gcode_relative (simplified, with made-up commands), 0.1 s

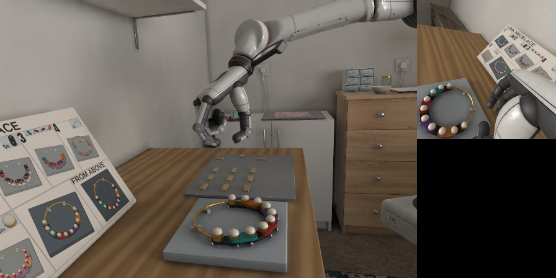R 653 -50 162, -4 19 -98, 96 26 1, 17, tips 24 40 154, 24 94 157, 9 62 105, -14 57 94, -30 56 84. Base. Camera 812 626 334, -17 -96 -22, -98 18 -6

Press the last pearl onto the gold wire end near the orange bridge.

M2
